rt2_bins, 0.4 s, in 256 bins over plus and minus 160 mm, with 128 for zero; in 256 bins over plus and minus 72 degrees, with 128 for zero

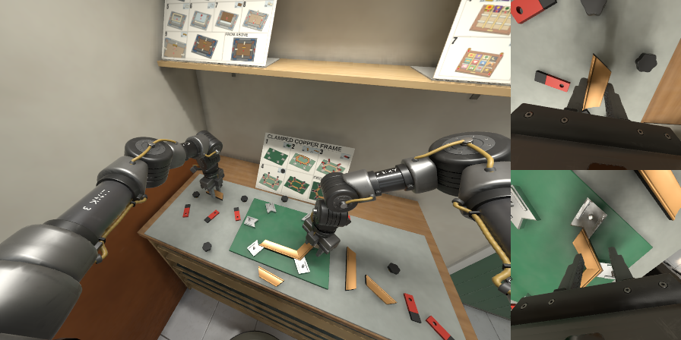R 444 -170 75, 0 0 -100, -80 -60 0, 43. L 667 256 69, 0 0 -100, 92 -38 0, 30. Base. Camera 135 11 690, 76 8 -65, 10 -99 0

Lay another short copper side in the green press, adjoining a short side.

0 90 50 130 128 128 57 156 80 61 132 128 128 95 209 128 128 128
